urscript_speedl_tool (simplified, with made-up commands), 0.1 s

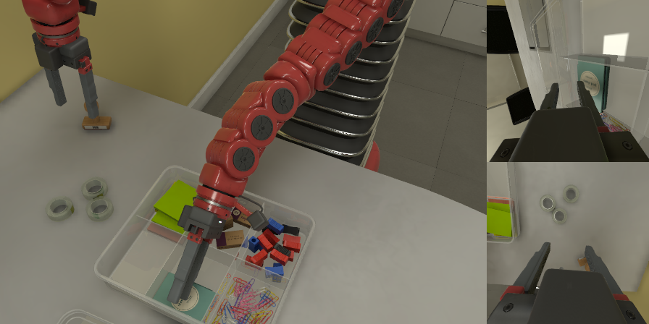R -297 552 603, -6 100 -8, -90 -2 43, 62. L -96 679 303, -35 55 -76, 22 84 50, 32. Camera 736, 1 76 65, 100 -1 0

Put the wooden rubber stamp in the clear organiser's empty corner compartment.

right: speedl(in_tool([-0.046, 0.032, 0.049, -0.02, 0.01, 0.18]), a=5)
right: rq_move(57)
left: speedl(in_tool([-0.003, -0.020, -0.028, 0.00, 0.00, 0.00]), a=5)
left: rq_move(153)
